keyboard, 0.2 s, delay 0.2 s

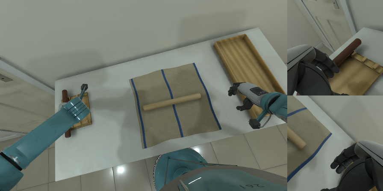R 309 576 185, 0 100 0, -22 0 97, 46, tips 15 17 124, 21 77 126, 4 77 125. L -368 606 181, 0 97 25, 100 0 1, 48, tips 15 -16 124, 21 -78 126, 4 -78 125. Base. Camera 1542, -10 93 36, 99 10 0

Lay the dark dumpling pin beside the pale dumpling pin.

L> a28 r1 s3 q5
